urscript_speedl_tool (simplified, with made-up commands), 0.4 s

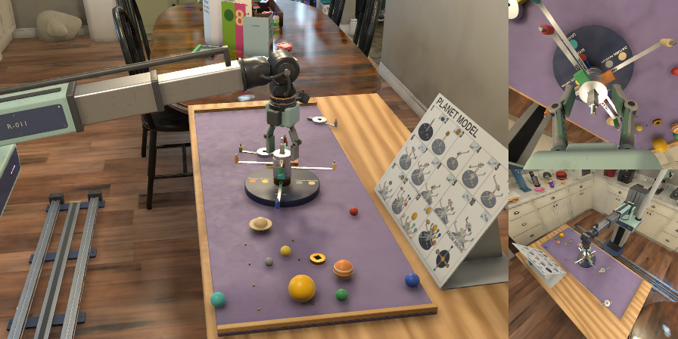R 60 701 1425, 0 100 0, 81 0 -59, 62. Camera 819, -1 47 88, 100 2 0

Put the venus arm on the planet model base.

speedl(in_tool([0.004, -0.009, -0.082, 0.00, 0.00, 0.04]), a=5)
rq_move(91)
